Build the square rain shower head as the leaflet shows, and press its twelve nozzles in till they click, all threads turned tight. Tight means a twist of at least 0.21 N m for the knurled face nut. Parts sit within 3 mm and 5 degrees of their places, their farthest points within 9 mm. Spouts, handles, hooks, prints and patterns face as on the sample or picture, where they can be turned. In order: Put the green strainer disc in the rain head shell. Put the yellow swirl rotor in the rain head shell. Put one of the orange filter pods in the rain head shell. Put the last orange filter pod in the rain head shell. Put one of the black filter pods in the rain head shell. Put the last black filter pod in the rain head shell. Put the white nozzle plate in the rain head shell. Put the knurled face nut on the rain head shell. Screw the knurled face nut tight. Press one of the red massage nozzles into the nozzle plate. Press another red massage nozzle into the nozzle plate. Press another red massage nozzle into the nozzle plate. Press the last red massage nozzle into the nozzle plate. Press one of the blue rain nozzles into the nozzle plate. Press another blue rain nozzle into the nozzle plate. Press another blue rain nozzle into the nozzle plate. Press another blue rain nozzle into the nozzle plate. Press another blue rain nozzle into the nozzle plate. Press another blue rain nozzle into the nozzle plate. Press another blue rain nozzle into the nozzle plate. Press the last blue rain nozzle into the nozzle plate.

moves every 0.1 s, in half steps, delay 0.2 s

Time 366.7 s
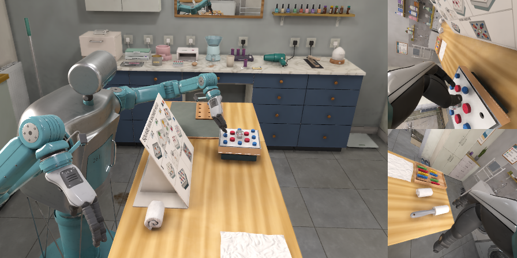C526 R440631393500600500570500428096t515488623i521606624m504606625e370632416 L534663578550587495508500600014t515474624i515433625m506456574e472646653

L500524500
L500518500
L500510500
L500506500t500498500i500503500
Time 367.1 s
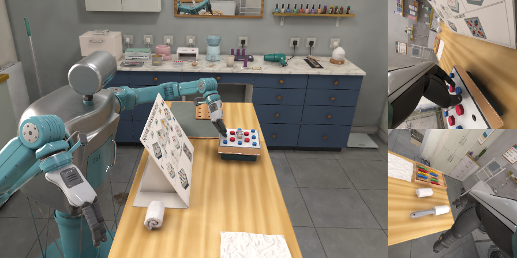C526 R440631393500600500570500428096t515488623i521606624m504606625e370632416 L534668578550587496508500600014t515474624i515433625m506456574e471648654

Lt500496500i500505500
L500500500500502500500i500505500
Lt500496500i500505500
L500500500500500500500t500497500i501505500
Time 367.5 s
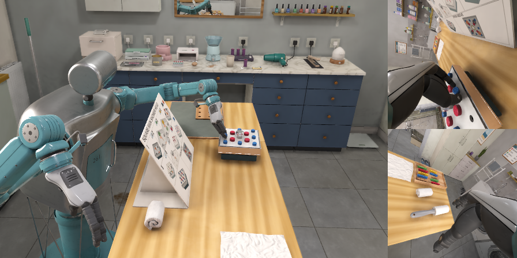C526 R440631393500600500570500428096t515488623i521606624m504606625e370632416 L534669578550587495509500600010t515471624i515436626m506456574e471649654

Lt500497500i501505500
Lt500499500i500502499
Lt501496499i501506498m500500498
Lt501492498i501509497m500500497
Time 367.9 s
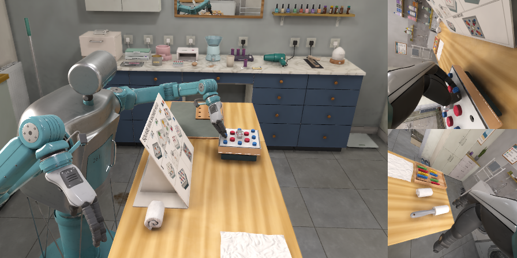C526 R440631393500600500570500428096t515488623i521606624m504606625e370632416 L534669578550587495509500600006t515469624i516439626m506456574e471649654

L500496500
L500492500500498500500t500491497i501509497m500500497
L500490500499494505500m500500497
L501492502495488512500m500500497
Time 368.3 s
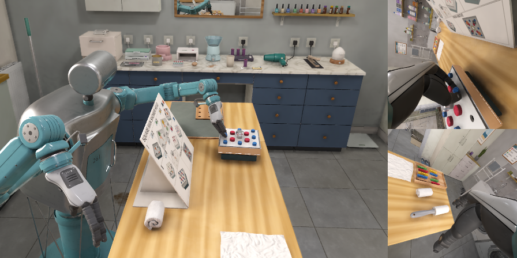C526 R440631393500600500570500428096t515488623i521606624m504606625e370632416 L534669578550587495509500600005t515469624i516441625m506456572e471649654

L501494502493480516500t501491498m500500497
L504494502493474520500
L504494502492474523500m500500497
L504494502490474522500e502490499
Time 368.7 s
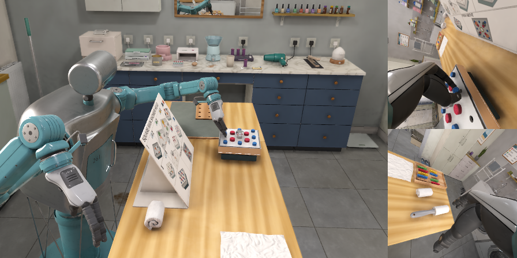C526 R440631393500600500570500428096t515488623i521606624m504606625e370632416 L534667578542591497497504600005t515469624i516441625m506456568e471648654

L502494503490474522500i501508498m500500497
L502496503491474521500
L504498502491474521500m500500497
L504498502491472521500
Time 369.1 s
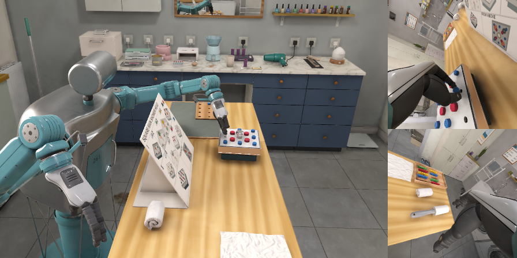C526 R440631393500600500570500428096t515488623i521606624m504606625e370632416 L534666579527596497477509597005t515469624i516441625m507456565e472646653

L502498503491474521500
L502500503492474523500
L503500505491474524500
L505502504490474522500
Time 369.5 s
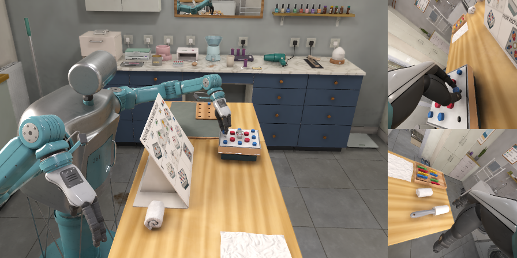C526 R440631393500600500570500428096t515488623i521606624m504606625e370632416 L534666579512599495457510590005t515468624i516440626m507456563e473646652

L503502505491474521500
L503504505491474521500
L503504505491474521500
L503504505491474521500
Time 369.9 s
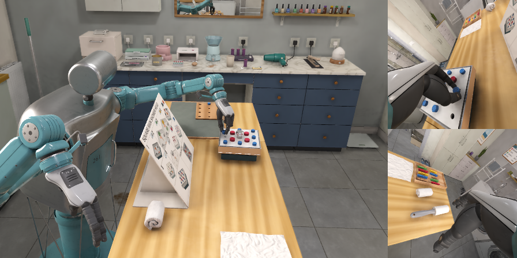C526 R440631393500600500570500428096t515488623i521606624m504606625e370632416 L534667580497599489439507579005t515468624i516440626m507456563e474646651

L502504503492478518500
L501504502495482515500
L501502502498490508500
hold
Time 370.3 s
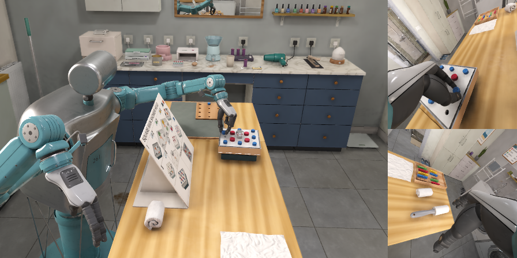C526 R440631393500600500570500428096t515488623i521606624m504606625e370632416 L534667581485597481426502567005t515468624i516440626m507456563e474646651

hold
L500504500
L500508500
hold
L500504500
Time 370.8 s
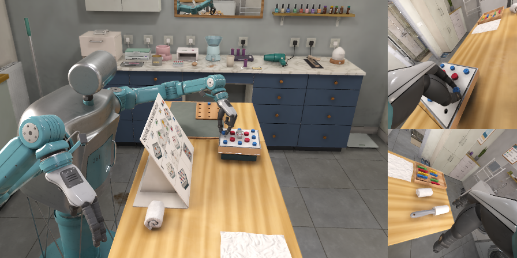C526 R440631393500600500570500428096t515488623i521606624m504606625e370632416 L534668581483597480424500565005t515468624i516440626m507456563e474646651

hold
Lt501493498i501507498m500499500
Lt500498499i500502499m500499500
L500500500500502500500t500501500i500499500m500501500
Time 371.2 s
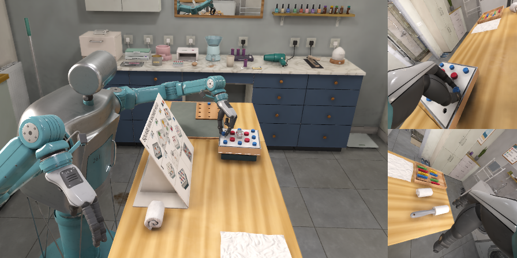C526 R440631393500600500570500428096t515488623i521606624m504606625e370632416 L534669581483597480424500565005t515468624i516440626m507456563e473647651

Lt500501500i500499500m500501500
L500500500500500500500t500502500i500498500
Lt500502500i500498500
Lt500505500i499493500m500500502
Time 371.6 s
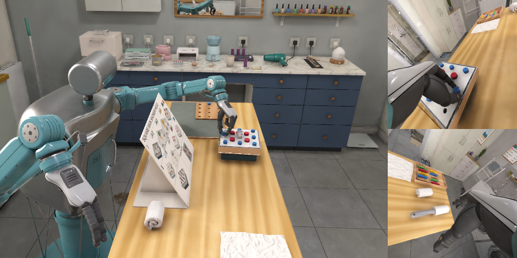C526 R440631393500600500570500428096t515488623i521606624m504606625e370632416 L534669581483597481424500565007t515470624i515439626m507456563e474647651

L500494500t500504500i499494500m500500504
L500484500t500502500i500496500m500501508
L500474500
L500472500m500500504
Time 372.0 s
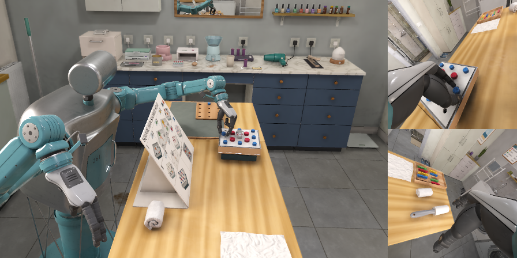C526 R440631393500600500570500428096t515488623i521606624m504606625e370632416 L534668581483597480424500565014t515474624i515433626m507456564e474647651

L500476500503492498500m499499504
L497484499507482496500m499500502e499482503
L497486499511474496500m500500502e498478504
L498484497515470494500m500500502
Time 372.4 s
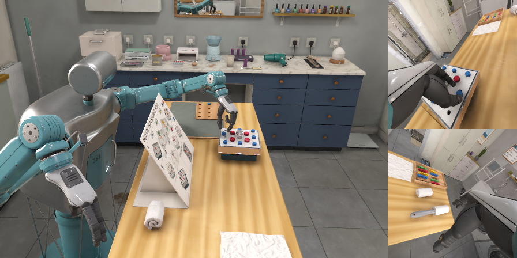C526 R440631393500600500570500428096t515488623i521606624m504606625e370632416 L534663581484597481423500564014t515474624i515432626m507457571e474644650

L498482497516468491500
L498482497516466491500
L496482498515466494500
L496484498515466494500
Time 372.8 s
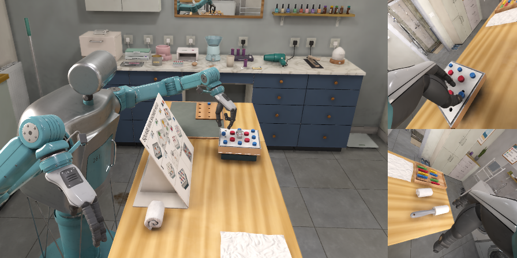C526 R440631393500600500570500428096t515488623i521606624m504606625e370632416 L534660581492599488411498546014t515474624i515432626m506457574e474640650

L499486498512472493500
L499490498510478494500
L500494500506488499500
L500498500
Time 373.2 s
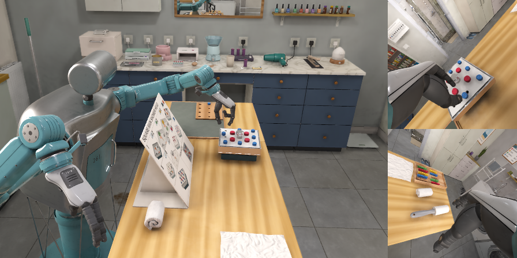C526 R440631393500600500570500428096t515488623i521606624m504606625e370632416 L534656581499600497403500523014t515474624i515432626m506457574e477637646

L500500500500500500500
hold
hold
Lt500501501i500499500m500500501
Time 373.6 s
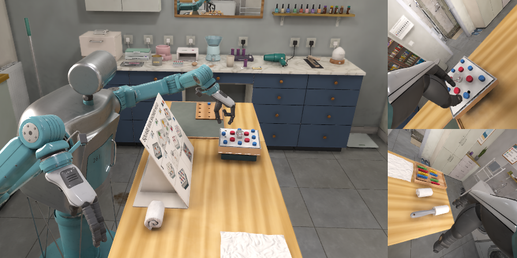C526 R440631393500600500570500428096t515488623i521606624m504606625e370632416 L534656581500600500402500518014t515474624i515432626m506457574e477636645

Lt500509502i501489502m499499512
Lt500522502i503476502m499488533
Lt500532499i506468499m498461546
Lt500529497i506475497m500439537
Li506485497m501453518
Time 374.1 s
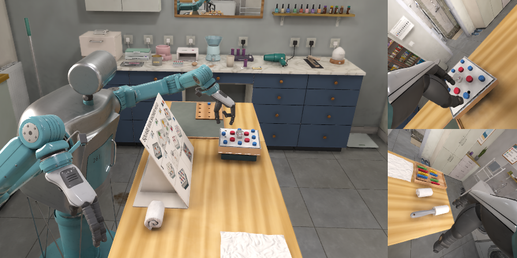C526 R440631393500600500570500428096t515488623i521606624m504606625e370632416 L534656581500600500402500518029t515483626i516421628m505456588e477636645

Lm502472503
Lm501489500
hold
Lt500496501i500503501m500501500
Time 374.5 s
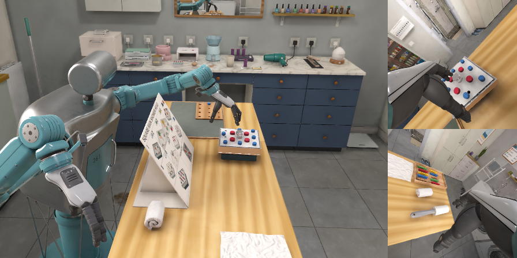C526 R440631393500600500570500428096t515488623i521606624m504606625e370632416 L534656581500600500402500518096t515511623i524396625m506399625e477636645

L500504500500508500500t500490501i500510501m500509499
L498512501500518500500t500485501i500515501m500511500
L498516501500524500500t500488500i500513500m500512500
L498518501500526500500t500489500i500511500m500512500
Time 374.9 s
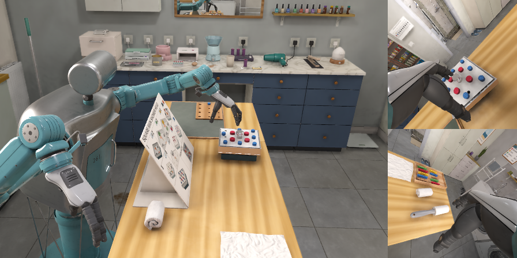C526 R440631393500600500570500428096t515488623i521606624m504606625e370632416 L534656581500600500402500520094t515507624i524399625m506397625e477636645

L498516501500526500500t500489500i500512500m500512500
L501518502500526500500t500486500i500512500m500512500
L500516500500524500500t500488500i500512500m500512500
L500512500500518500500t500490500i500512500m500512500
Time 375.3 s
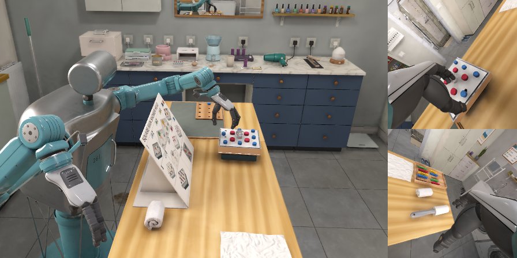C526 R440631393500600500570500428096t515488623i521606624m504606625e370632416 L534660581500600500407500538063t515492625i524415626m506413625e476639648

L500506500500510500500t500491500i500511500m500512500
Lt500491500i500506500m500510500
Lt500497500i500504500m500505500
Lt500496500m500503500
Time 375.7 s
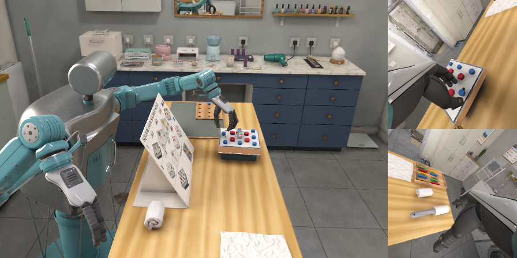C526 R440631393500600500570500428096t515488623i521606624m504606625e370632416 L534662581500600500413500550034t515479625i524430626m506427625e475640649

Lt501497499i500503499m500502499
L500502500t500499500i500501500m500501500
L497508499t500499500
L497516499
L499522498
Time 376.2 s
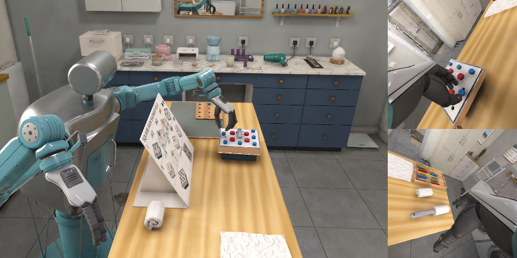C526 R440631393500600500570500428096t515488623i521606624m504606625e370632416 L534662581500600500413500550022t515472624i524435625m506434625e475640650

L499522498t500496500i500504500m500504500e495502507
L500516500t500495500i500506500m500505500
L500510500500502500500t500495500i500506500m500505500
Lt500495500i500506500m500505500
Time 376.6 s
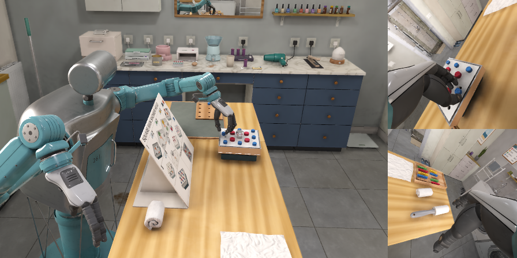C526 R440631393500600500570500428096t515488623i521606624m504606625e370632416 L533666581500600500413500550021t515471625i524435626m506434625e474642650

Lt500495500i500506500m500505500
Lt500499500i499502500m500501500
Lt500495498i499502499m500501499
Lt501490497i499503498m500503498
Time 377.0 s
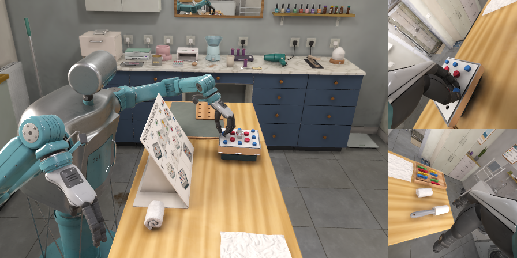C526 R440631393500600500570500428096t515488623i521606624m504606625e370632416 L533667581500600500414500551011t515467625i525442626m506440626e474642651

Lt501488496i499505498m500504498
L500496500t501490497m500505498
L502494499500496500500t501489497i499506498m500506498
L504494495500480500500
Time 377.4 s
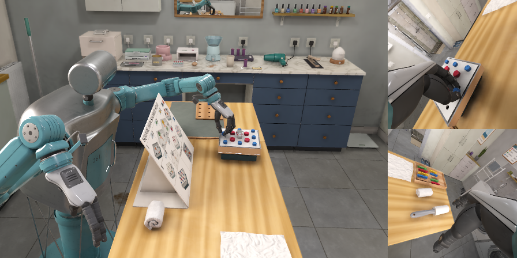C526 R440631393500600500570500428096t515488623i521606624m504606625e370632416 L533668581500600500414500551010t515466624i524442626m506440625e474642651

L505498493500466500500
L506500490500462500500
L506500490500460500500
L506498490500460500500t501494498
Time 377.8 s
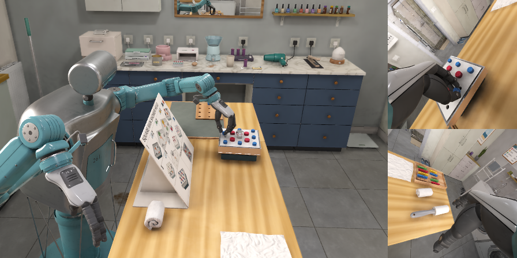C526 R440631393500600500570500428096t515488623i521606624m504606625e370632416 L534667580500600500408500539009t515466624i524443625m506441625e475641649

L507500492500466500500t500499500i500501500m500501500
L504504495500480500500
L502508499t500501500m500499500
L501512502t500499500m500499500
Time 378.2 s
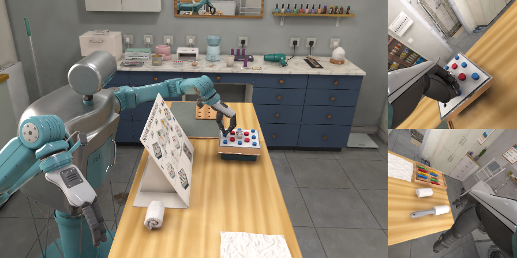C526 R440631393500600500570500428096t515488623i521606624m504606625e370632416 L535666578500600500401500512000t516458622i523447624m506445624e478640644

L501516502m500500501
Lm500501500
hold
Lm500502499
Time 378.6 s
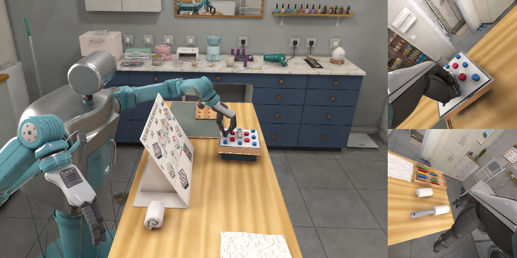C526 R439631393500600500570500428096t515488623i521606624m504606625e370632416 L535667578500600499400500509000t515460623i524447624m506444624e479640643

L503502501500500500500
hold
hold
hold
